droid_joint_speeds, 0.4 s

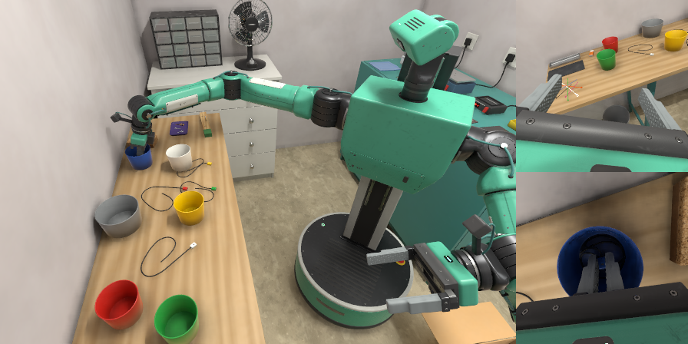R joints 92 87 -89 73 -101 81 39, 503 -803 37, 16 -22 -96, -79 -62 1, 11. L joints 52 29 -23 112 -109 65 -27, 641 90 232, 53 -80 -27, -83 -42 -38, 110. Torso joints 498. Camera 974 48 693, -64 -42 -65, -55 83 0

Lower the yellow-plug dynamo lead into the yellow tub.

[0.00, 0.00, 0.00, 0.00, 0.00, 0.01, 0.00, 0.77, 0.00, 0.00, 0.00, 0.00, 0.00, 0.00, 0.00, 0.00, 0.000]
